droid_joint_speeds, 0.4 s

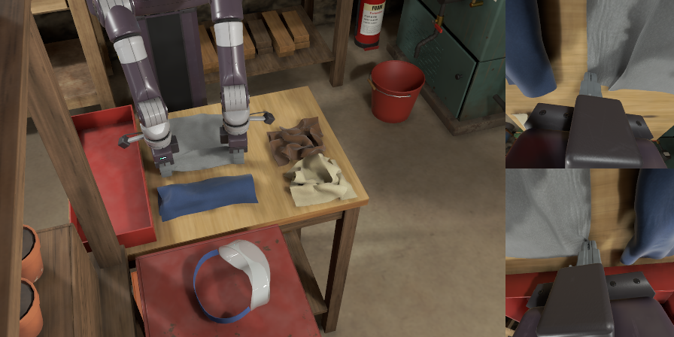R joints -11 81 13 43 1 45 -83, 567 -90 814, -4 0 -100, 100 6 -4, 2. L joints -8 90 -10 60 0 41 -92, 575 114 814, -2 0 -100, -99 17 2, 0. Torso joints 807. Base. Camera 1572 -66 1874, -66 15 -74, 24 97 -3

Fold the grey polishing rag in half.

[0.00, 0.00, 0.00, 0.00, 0.00, 0.00, 0.00, 0.97, 0.00, -0.01, -0.01, -0.01, 0.01, 0.05, -0.01, 0.89, 0.000, 0.000, 0.000, 0.000]
